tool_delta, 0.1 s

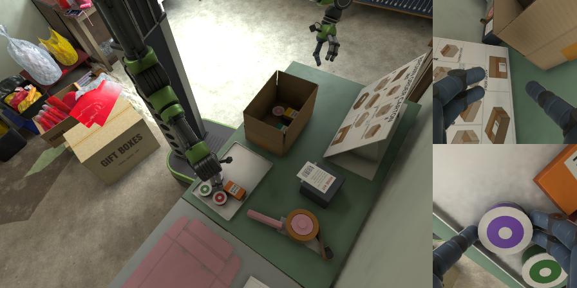R -163 983 470, 3 100 1, 22 0 -98, 54, tips 0 -36 145, 12 35 147, -12 35 146. L 317 801 874, -17 43 -89, -46 76 46, 44, tips 0 31 145, 12 -29 146, -12 -30 146. Base. Camera 1007, -14 84 53, 99 16 0

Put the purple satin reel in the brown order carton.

R500500500500500500490t500509499i500493499m500493499 L500500500500500500501t500500500i500500500m500500500 B500500500
